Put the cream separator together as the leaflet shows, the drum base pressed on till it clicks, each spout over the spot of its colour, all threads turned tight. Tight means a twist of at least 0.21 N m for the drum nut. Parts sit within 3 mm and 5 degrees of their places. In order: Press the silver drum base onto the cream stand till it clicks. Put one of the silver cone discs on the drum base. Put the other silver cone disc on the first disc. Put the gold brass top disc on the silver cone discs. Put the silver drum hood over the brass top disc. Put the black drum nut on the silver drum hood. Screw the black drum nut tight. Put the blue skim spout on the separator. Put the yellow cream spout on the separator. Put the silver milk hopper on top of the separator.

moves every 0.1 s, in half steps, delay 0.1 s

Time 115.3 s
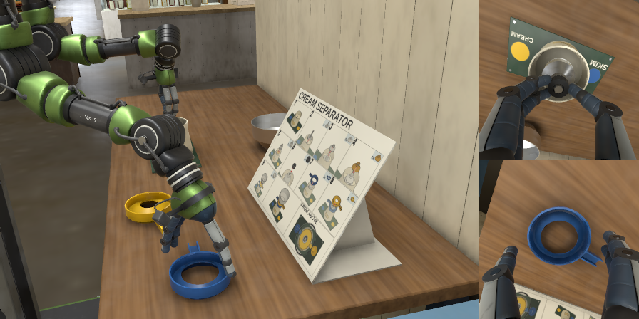C522 R474619427500600500420500559126t500424645i512574647m488574646e385539473 L438598596500600500455500589022t500521645i512480646m488482646e359538579

Lt500472487i500522491m500522491
L498496498500504500500t500477490i500518493m500519493
L498496498500514500500t500474488i500521492m500521492
L498498498500526500500t500471486i500523490m500523490
L496498498500534500500t500470484i500524489m500524489
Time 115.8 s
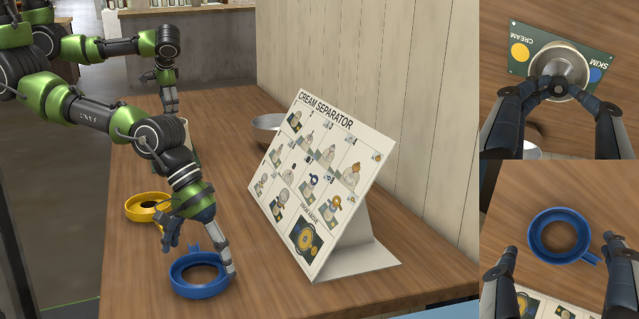C522 R474619427500600500420500559126t500424645i512574647m488574646e385539473 L438598596500600500459500591022t500521645i512481646m488483646e359538579

L496498498500536500500
L496496498500536500500t500470485m500522490
L494496499500536500500
L494498499500538500500
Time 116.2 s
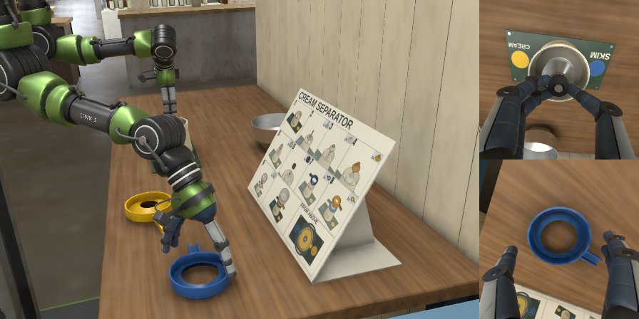C522 R474619427500600500420500559126t500424645i512574647m488574646e385539473 L438598596500600500477500597020t500520644i512480646m488485646e356539579

L494498499500536500500
L492498499500528500500t500471486i500526489
L492498499502520500500
L496498500500492500500
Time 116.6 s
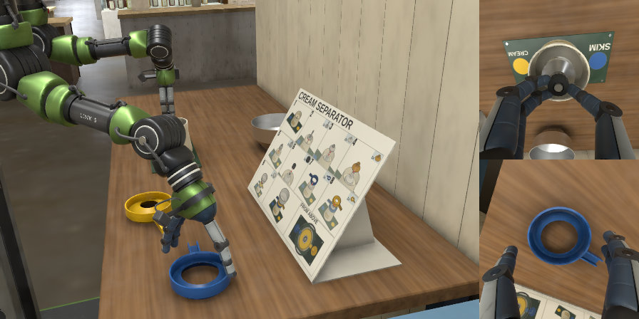C522 R474619427500600500420500559126t500424645i512574647m488574646e385539473 L439598596501600500495500600020t500520644i512479646m488486646e353539579

hold
hold
hold
hold
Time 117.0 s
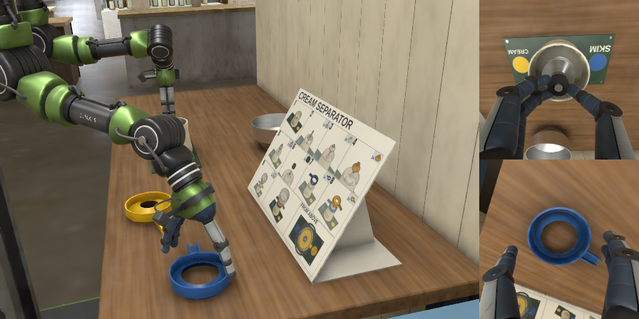C522 R474619427500600500420500559126t500424645i512574647m488574646e385539473 L439598596501600500489501599020t500520644i512479646m488486646e353539579

Lt500485494i500514495m500510496
Lt500501500i500501500m500501500
Lt500501500i500499500m500499500
L496498500500500500500t500502500i500498500m500498500
Lt500503500i500497500m500496500
Lt500505500i500495500m500490500
Lt500506501i500496500m500489500
Lt500503501i500498500m500492500
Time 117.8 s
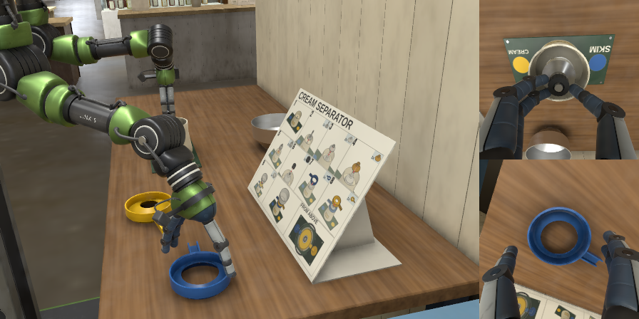C522 R474619427500600500420500559126t500424645i512574647m488574646e385539473 L438598596500600500489501599030t500525644i512475647m488480646e354539579

R498506502 L498490500m500497500
R498522504 L498476500
R498536504500498500500 L494456505
R498544504500496500500 L489442511500498500500
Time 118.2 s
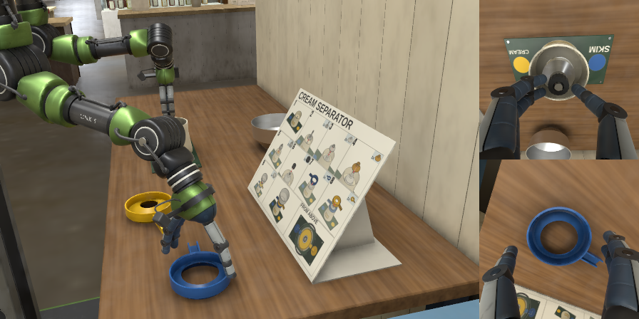C522 R474620427500600500420500559126t500424645i512574647m488574646e385539473 L438596596501600500490501599038t500528645i512473647m488472646e353539579

R498536502t500505500i500495500m500494500 L475436531500494500500t500495500i500505500m500505500
R498522502 L457436552500488500500
Rt500505500m500495500 L437440578500484500500m500505500
R498500500500502500500t500505500i500496500m500495500 L421442598500478500500t500496499i500503499
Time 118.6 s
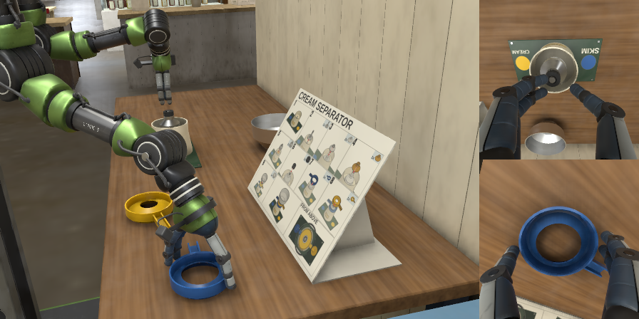C522 R474627427500600501419500558124t500429646i512570647m488569647e387539472 L435586600501600499487501599031t500524645i512476647m488476646e351539579

Rt500505500i500496500m500495500 L410446611500474502500t500499500i500501500m500500501
R498498500500504500500t500504500i500496500m500495500 L405446618502470502500m500501500
Ri500497500m500496500 L405448618502468502500t500501501
Rt500499500i500497499m500501500 L403448618502468502500t500501500
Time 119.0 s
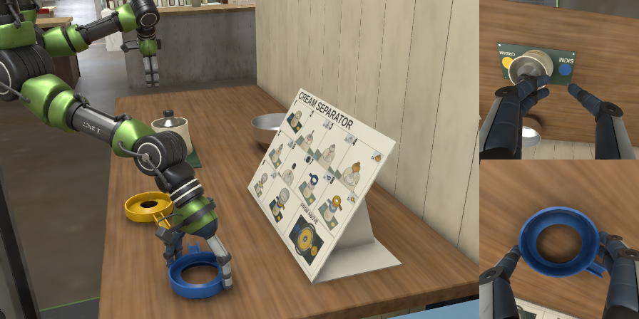C522 R474627427500600501419499559114t500434646i512565647m488564647e388539472 L421577618501600499473501596027t500522645i512478646m488477647e345539578

Ri500497499m500501500 L405448618502468502500
Rt500501500i500501499m500499500 L405448620502468502500
Rt500509502i500497501m500493501 L409450615502472502500
Rt500515503i500492503m500488502 L414452607502476502500
